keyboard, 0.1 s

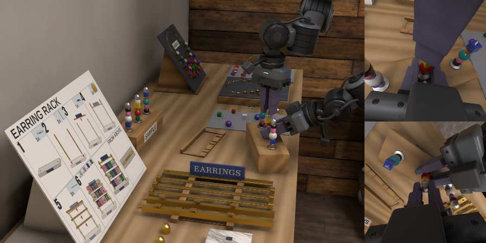R 244 514 1422, 0 100 0, 73 0 -69, 15. L 244 580 1422, -80 50 33, 38 0 92, 26. Base. Camera 655, 0 36 93, 100 -1 0

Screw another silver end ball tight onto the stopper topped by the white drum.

R> e3 z15 L> x26
